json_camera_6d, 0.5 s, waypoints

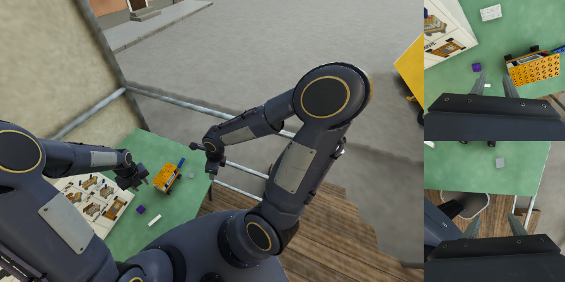R 10 131 665, 0 62 78, 25 -76 60, 62. L -318 200 678, 0 62 78, 76 -51 41, 38. Base. Camera 805, 0 -62 -79
{"right": {"position": [0.010, 0.131, 0.665], "rotation": [-0.967, -0.200, 0.154, 0.253, -0.758, 0.602], "gripper": 0.062}, "left": {"position": [-0.318, 0.200, 0.678], "rotation": [-0.650, -0.596, 0.471, 0.760, -0.507, 0.407], "gripper": 0.038}, "base": [0.000, 0.000, 0.000]}

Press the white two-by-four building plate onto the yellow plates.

{"right": {"position": [0.010, 0.131, 0.665], "rotation": [-0.967, -0.200, 0.155, 0.253, -0.757, 0.603], "gripper": 0.062}, "left": {"position": [-0.366, 0.181, 0.719], "rotation": [-0.995, -0.078, 0.061, 0.099, -0.782, 0.615], "gripper": 0.038}, "base": [0.000, 0.000, 0.000]}
